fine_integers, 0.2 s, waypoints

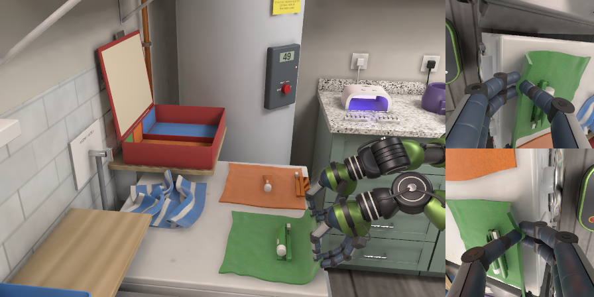R 422 -81 50, 39 0 -92, -92 1 -39, 0, tips 0 -5 142, 12 8 145, -12 8 145. L 425 88 50, 40 0 -92, 92 0 40, 0, tips 0 6 146, 12 -8 147, -12 -8 148. Base. Camera 561 791 628, 11 -90 -42, -99 -13 1
42229,-8101,4963,-19907,20069,-4092,0,0,-548,14219,1152,815,14480,-1152,792,14503,42484,8781,5039,19928,19950,4147,0,0,623,14565,1151,-798,14714,-1152,-751,14772,0,0,0

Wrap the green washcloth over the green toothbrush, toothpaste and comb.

43504,-8138,5918,-20583,20778,-2933,0,0,260,13837,1152,31,14156,-1151,-6,14175,43630,8746,5981,20704,20638,2983,15,0,-724,13862,1152,250,14263,-1151,499,14215,1,-7,4
